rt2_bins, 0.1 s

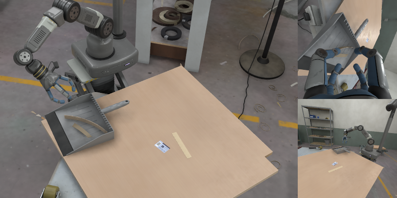R 326 -311 139, 53 50 -68, 84 -19 52, 49, tips 0 -31 123, 31 0 123, 0 32 123, -31 0 123. Camera 1468 -730 1300, -58 42 -70, 55 84 5

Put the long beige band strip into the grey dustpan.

0 125 128 131 128 128 128 155 128 128 128 128 128 128 128 128 128 128 128 128
